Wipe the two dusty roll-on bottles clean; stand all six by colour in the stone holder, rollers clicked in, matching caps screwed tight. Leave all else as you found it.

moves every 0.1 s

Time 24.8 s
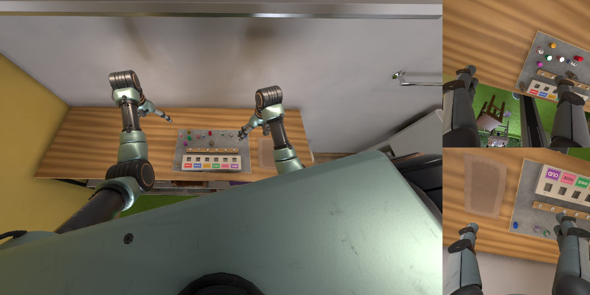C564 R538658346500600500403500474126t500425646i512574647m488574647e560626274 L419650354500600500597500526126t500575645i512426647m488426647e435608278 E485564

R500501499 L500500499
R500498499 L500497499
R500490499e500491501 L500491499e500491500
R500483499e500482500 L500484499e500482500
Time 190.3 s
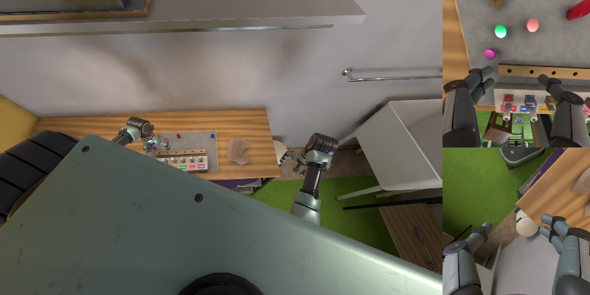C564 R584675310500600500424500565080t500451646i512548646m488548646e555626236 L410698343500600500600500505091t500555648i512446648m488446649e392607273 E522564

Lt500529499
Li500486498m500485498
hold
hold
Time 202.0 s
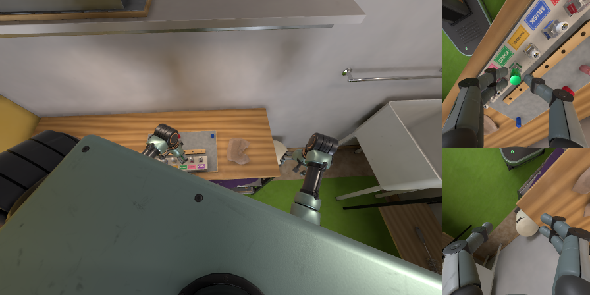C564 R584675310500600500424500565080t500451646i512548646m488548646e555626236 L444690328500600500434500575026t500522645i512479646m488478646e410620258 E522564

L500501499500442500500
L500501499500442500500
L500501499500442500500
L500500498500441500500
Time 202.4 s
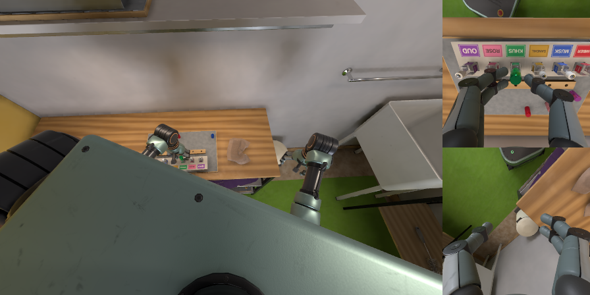C564 R584675310500600500424500565080t500451646i512548646m488548646e555626236 L444690328500600500401500489026t500522645i512479646m488479646e410620258 E522564

L500500498500442500500
L500501499500441500500
L500501499500441500500
L500500499500442500500
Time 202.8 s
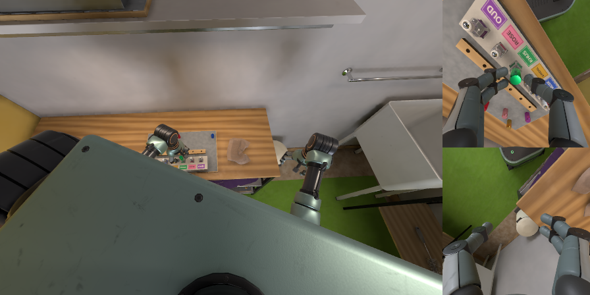C564 R584675310500600500424500565080t500451646i512548646m488548646e555626236 L444690328500600500443500418026t500522645i512479646m488479646e409620257 E522564

L501500499500442500500
L501501499500442500500
L501501499500443500500
L500500500500441500500
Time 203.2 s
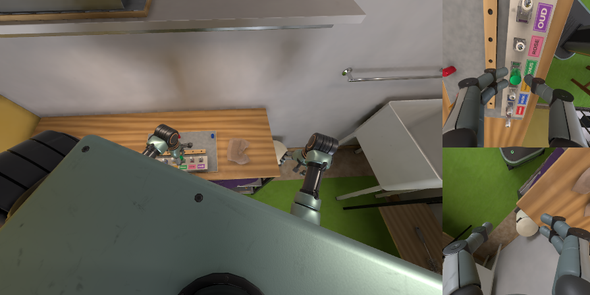C564 R584675310500600500424500565080t500451646i512548646m488548646e555626236 L445690327500600500514500401026t500522645i512479646m488479646e410620257 E522564

L500500500500442500500
L500501500500442500500
L501501500500443500500
L501500500500442500500
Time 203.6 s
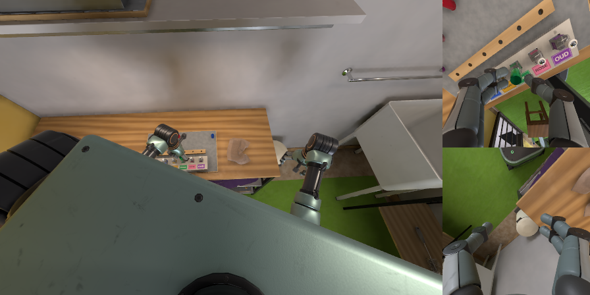C564 R584675310500600500424500565080t500451646i512548646m488548646e555626236 L445690328500600500584500446026t500522645i512479646m488479646e410620258 E522564

L500500499500442500500
L500501499500443500500
L500501500500442500500
L500501500500442500500
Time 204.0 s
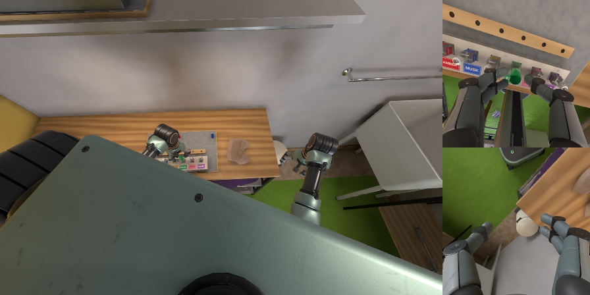C564 R584675310500600500424500565080t500451646i512548646m488548646e555626236 L445690328500600500596500528026t500522645i512479646m488479646e410620258 E522564

L499500500500444500500
L499500500500461500500
L500501499500484500500
hold
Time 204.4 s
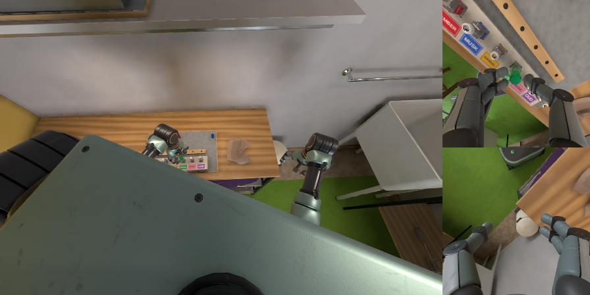C564 R584675310500600500424500565080t500451646i512548646m488548646e555626236 L445690328500600500566500575026t500522645i512479646m488479646e409620258 E522564

hold
Lt500498500i500501500m500501500
Lt500496500i500503500m500504500
Lt500496500
L500500500500505500500t500496500i500503500m500504500
L500500500500525500500t500496500i500503500m500504500
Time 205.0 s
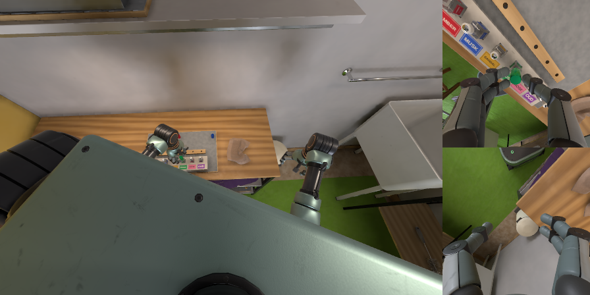C564 R584675310500600500424500565080t500451646i512548646m488548646e555626236 L445690328500600500568500573019t500518645i512481646m488483646e410620258 E522564

L500501499500547501500t500496500i500503500m500504500
L500501499500556501500t500496500i500503500m500504500
L501501499500557500500t500501500i500503500m500499500
L500501499500559500500i500503501
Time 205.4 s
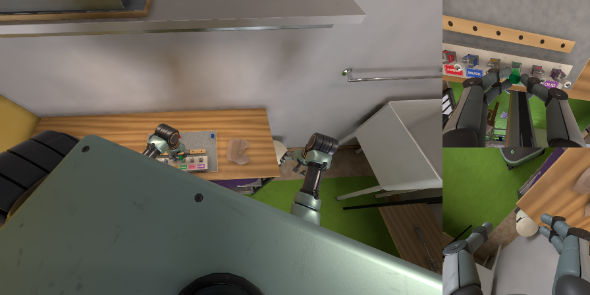C564 R584675310500600500424500565080t500451646i512548646m488548646e555626236 L445690328500600500600500507013t500515645i512484646m488486646e410620258 E522564

L500501498500558500500t500499500i500499500m500499500
L499501498500558500500t500492498i500503499m500506499
L499501499500559500500t500484494i500509496m500512496
L499501499500558500500t500479490i500515494m500517494
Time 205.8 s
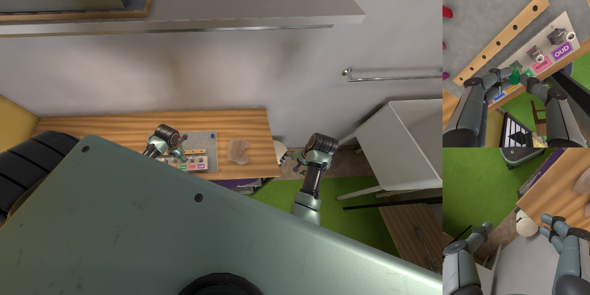C564 R584675310500600500424500565080t500451646i512548646m488548646e555626236 L445690328500600500571500429010t500513645i512486646m488486646e410620257 E522564

L500501499500559500500m500516493
L500501499500558500500m500517493
L500501500500557500500
L499501500500557500500
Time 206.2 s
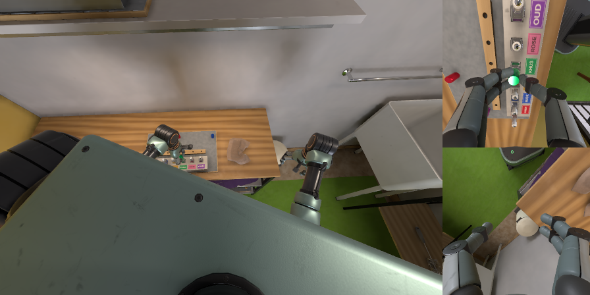C564 R584675310500600500424500565080t500451646i512548646m488548646e555626236 L444690328500600500493500400008t500512644i512488645m488487646e410620257 E522564

L499501500500558500500
L499501499500558500500
L500501499500559500500
L500501500500558500500
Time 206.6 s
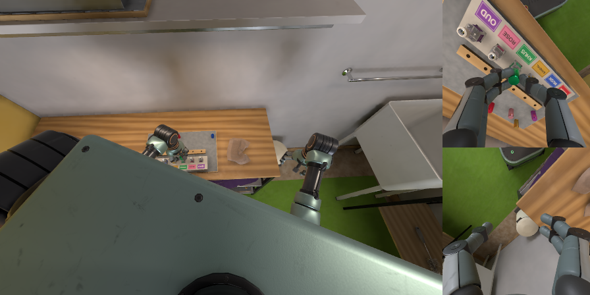C564 R584675310500600500424500565080t500451646i512548646m488548646e555626236 L444690328500600500420500440008t500512644i512488645m488487646e409620257 E522564

L500501500500557500500
L500501500500559500500
L500501500500559500500
L500501500500558501500
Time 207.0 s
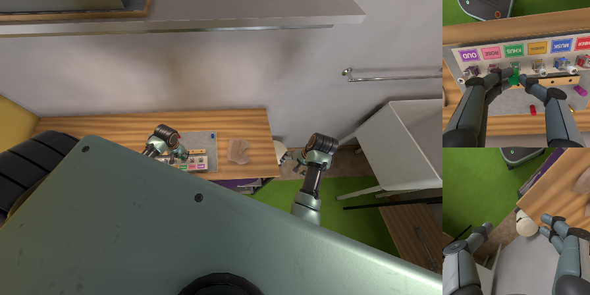C564 R584675310500600500424500565080t500451646i512548646m488548646e555626236 L444690328500600500402500520008t500512644i512488645m488487646e409620258 E522564

L500501499500559501500
L501501499500559500500
L500501500500559500500
L500501500500557500500
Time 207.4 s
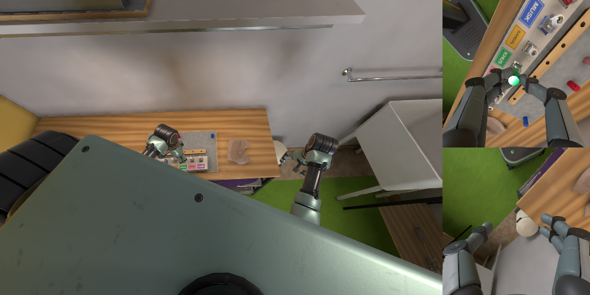C564 R584675310500600500424500565080t500451646i512548646m488548646e555626236 L444690328500600500452500588007t500512644i512488645m488487646e410620258 E522564

L500501499500558500500
L501501499500558500500
L501501499500539500500
L500501499501516500500
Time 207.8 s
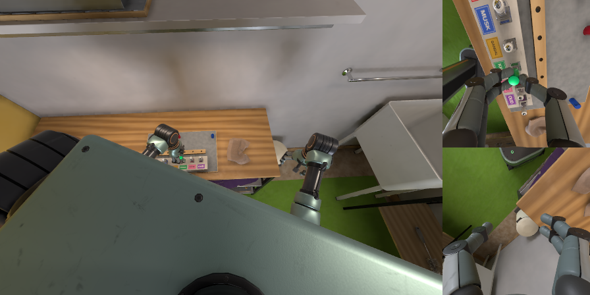C564 R584675310500600500424500565080t500451646i512548646m488548646e555626236 L445690328500600499524501597007t500512644i512488645m488487646e410620258 E522564

Lt500486494i500508497m500515494
Lt500488495i500507498m500513495
L500501500t500490496i500506498m500511496
Lt500495498i500503499m500505498
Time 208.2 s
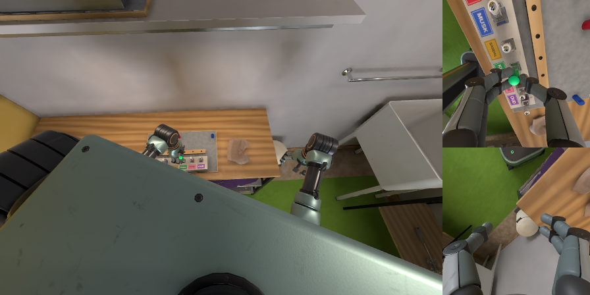C564 R584675310500600500424500565080t500451646i512548646m488548646e555626236 L444690328500600500526500596008t500512645i512487646m488487646e410620258 E522564

Lt500500499i500500499m500499500
Lt500501500i500498500m500498500
L500501499500498500500t500502500i500497500m500497500
L500501499500481500500t500503500i500496500m500496500
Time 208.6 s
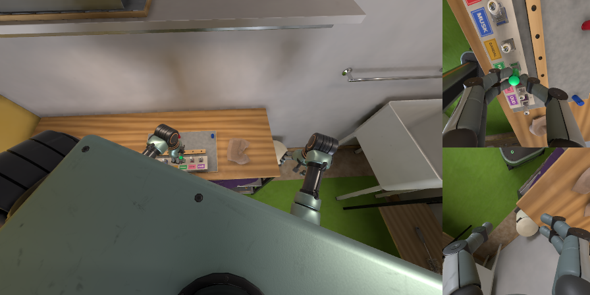C564 R584675310500600500424500565080t500451646i512548646m488548646e555626236 L444690328500600500525500597012t500514645i512485646m488484646e410620258 E522564

L500501499500459500500t500507500i500493500m500494500
L499500499500445500500t500507500i500494501
L499500499500442500500i500497501m500497500
L499500499500442500500i500499501
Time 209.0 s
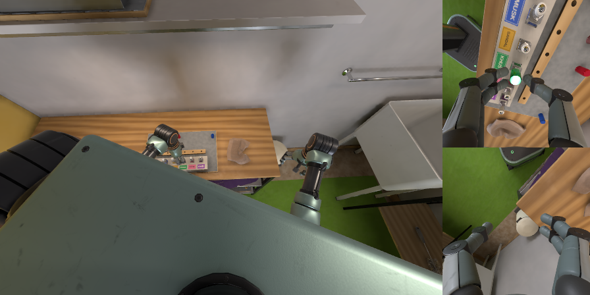C564 R584675310500600500424500565080t500451646i512548646m488548646e555626236 L444690328500600500457500590025t500521645i512479646m488479646e410620257 E522564

L500501499500441500500
L500501499500442500500
L500501499500443500500
L500500499500442500500
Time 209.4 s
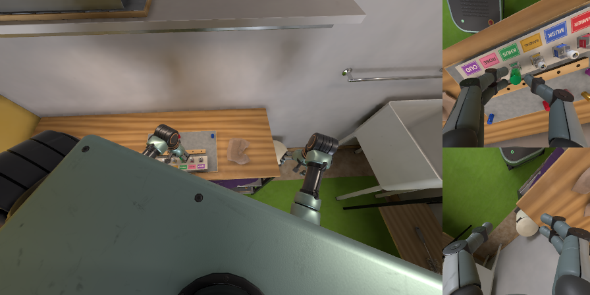C564 R584675310500600500424500565080t500451646i512548646m488548646e555626236 L444690328500600500407500537026t500522645i512479647m488479646e410620257 E522564

L500500499500441500500
L500500499500442500500
L500501499500443500500
L500501499500448500500
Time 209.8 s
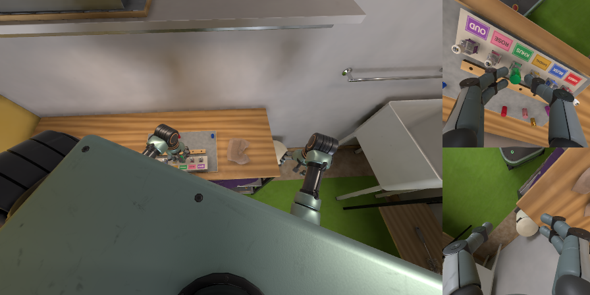C564 R584675310500600500424500565080t500451646i512548646m488548646e555626236 L444690328499600500416499445026t500522645i512479647m488479646e410620257 E522564

L500501499500470500500
hold
hold
Lt500499500i500502500m500501500
Lt500496500i500505500m500504500
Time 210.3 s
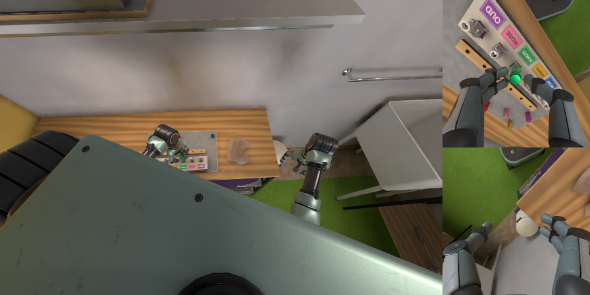C564 R584675310500600500424500565080t500451646i512548646m488548646e555626236 L444690328500600499434499425026t500522645i512480647m488479646e410620257 E522564

Li500505500
Lt500496500i500505500m500504500
Lt500496500i500505500m500505500
Lt500496500i500505500
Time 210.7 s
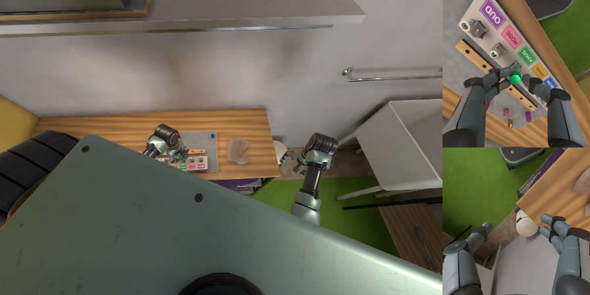C564 R584675310500600500424500565080t500451646i512548646m488548646e555626236 L444690328500600499434499425017t500518645i512484647m488483646e410620257 E522564

Lt500496500i500505500m500505500
Lt500501500i500501500m500505500
Lm500505500
Lt500492497i500507497m500505498
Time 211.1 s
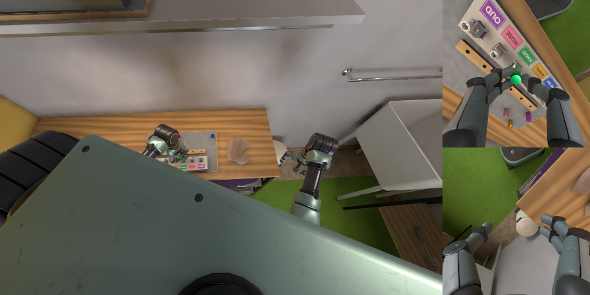C564 R584675310500600500424500565080t500451646i512548646m488548646e555626236 L444690328500600500434499425013t500517645i512487647m488488647e410620257 E522564

Lt500480492i500515494m500511495
Lt500480492i500515494
Lt500479490i500517493m500514493
Li500518492m500515493
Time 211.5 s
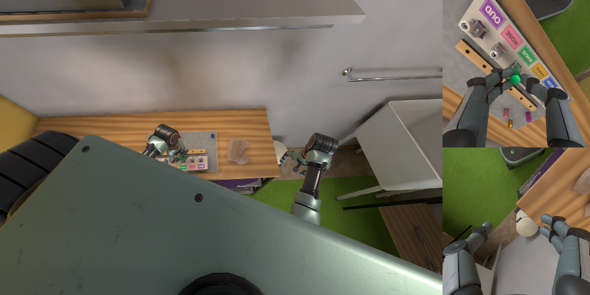C564 R584675310500600500424500565080t500451646i512548646m488548646e555626236 L444690328500600499434499425008t500513645i512488647m488488646e410620257 E522564

hold
hold
L500500500501523500500
L500501500501547500500
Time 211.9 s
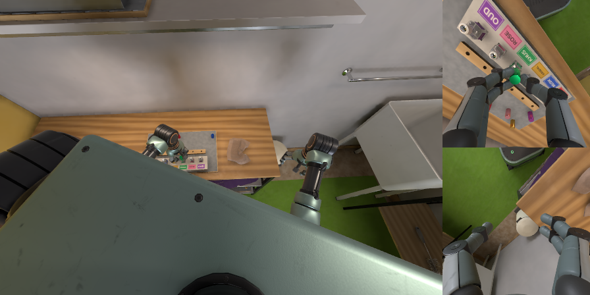C564 R584675310500600500424500565080t500451646i512548646m488548646e555626236 L444690328500600500431499428008t500513645i512488647m488489646e410620257 E522564

L500501500500557500500t500479489i500519491m500516493
L500501500500558500500t500475486i500522489m500519491
L500501500500557500500t500472483i500524487m500521489
L500501500500558500500
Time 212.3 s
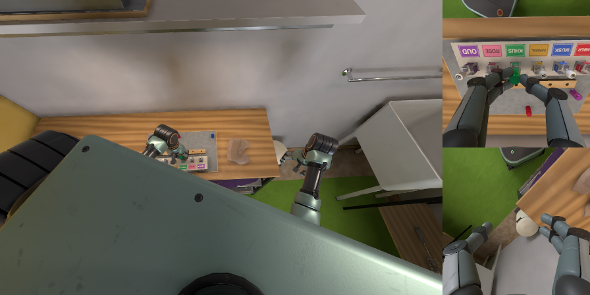C564 R584675310500600500424500565080t500451646i512548646m488548646e555626236 L444690328500600500400500501007t500513644i512488646m488489646e409620257 E522564

L500501500500559500500t500473484
L500501500500558500500
L500501499500543500500
L500501499500521500500
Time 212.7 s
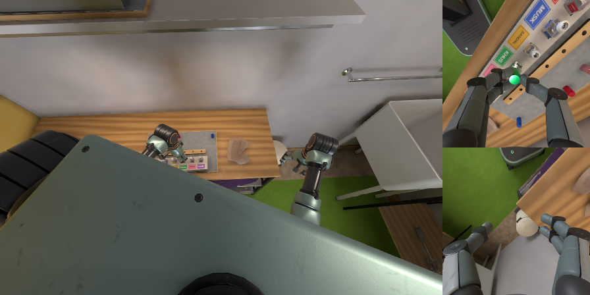C564 R584675310500600500424500565080t500451646i512548646m488548646e555626236 L444690328500600500438501579007t500513644i512488646m488489646e410620258 E522564

Lt500476487i500522489m500518491
Lt500482491i500518492m500514494
L500501500501500501500
L500501500501515500500t500481491
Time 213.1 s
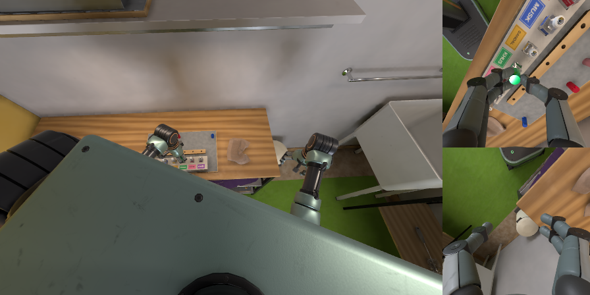C564 R584675310500600500424500565080t500451646i512548646m488548646e555626236 L444690328500600500441500581007t500513644i512489646m488489646e410620258 E522564

L500501499500538500500m500514494
L500501499500540500500
L500501499500521500500
L500501499500506500500
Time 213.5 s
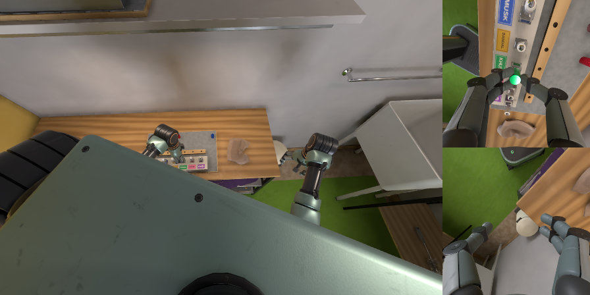C564 R584675310500600500424500565080t500451646i512548646m488548646e555626236 L444690328500600500482500598008t500513645i512489646m488489646e410620258 E522564

Lt500479489i500519491m500515493
Lt500476487i500521490m500517492
L500501500500512500500t500472484i500524488m500520490
L500501500500535500500
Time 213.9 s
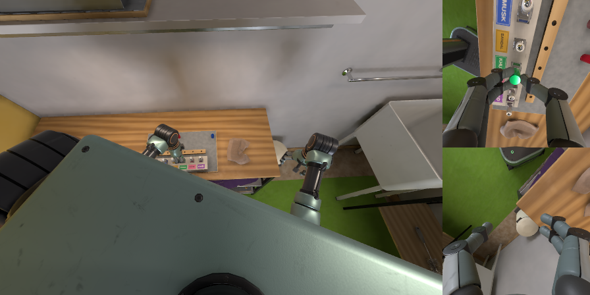C564 R584675310500600500424500565080t500451646i512548646m488548646e555626236 L444690328500600500489500599007t500513644i512489646m488489646e410620258 E522564

L500501499501540500500
L500500499501524500500t500475486i500523489m500519491
Lt500474486
Lt500473485i500524488m500520490
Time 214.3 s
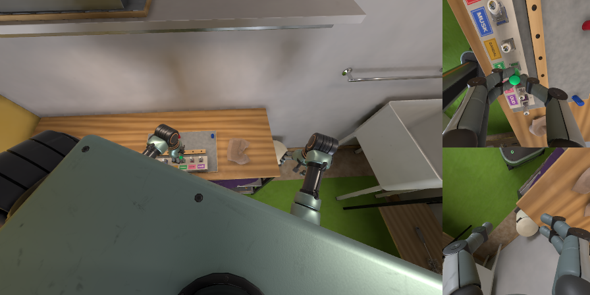C564 R584675310500600500424500565080t500451646i512548646m488548646e555626236 L445690328500600500526500597007t500513644i512489646m488489646e410620257 E522564

hold
Lt500484493i500514494m500512495
Lt500499500i500501500m500501500
Lt500501500i500499500m500499500
L500501499t500502500i500498500m500497500
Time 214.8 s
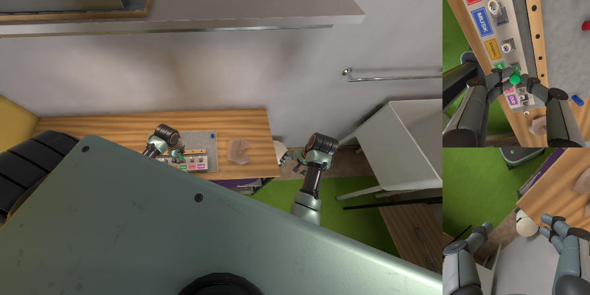C564 R584675310500600500424500565080t500451646i512548646m488548646e555626236 L444690328500600500526500597011t500515645i512487647m488488646e410620258 E522564

L500501499500490500500t500503499i500497499m500496499
L500501499500468500500t500506500i500492500m500493500
L499501500500450500500t500507500i500491500m500492500
L499501500500442500500i500493500m500494501
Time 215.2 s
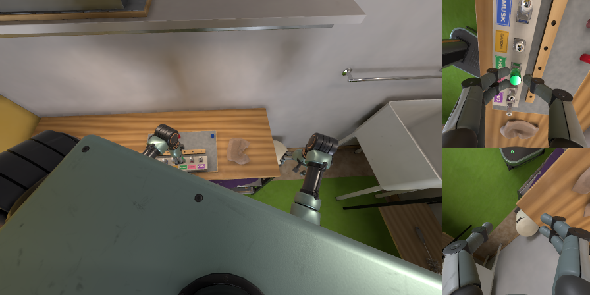C564 R584675310500600500424500565080t500451646i512548646m488548646e555626236 L444690328500600500475500597024t500521645i512480647m488481646e410620258 E522564

L500500499500442500500t500502501i500497500
L500500499500442500500
L500501499500442500500t500499500
L500501499500442500500
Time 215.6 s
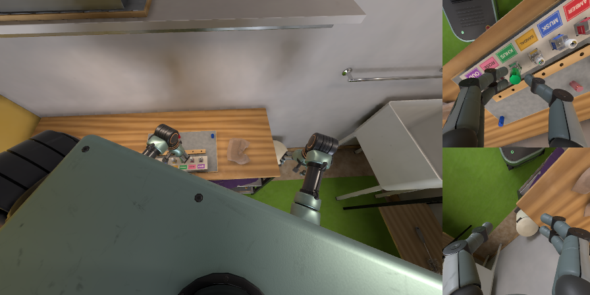C564 R584675310500600500424500565080t500451646i512548646m488548646e555626236 L444690328500600500411500545026t500522646i512478647m488479646e410620258 E522564

L500500499500443500500
L500500499500442500500
L500500499500442500500
L500501499500442499500
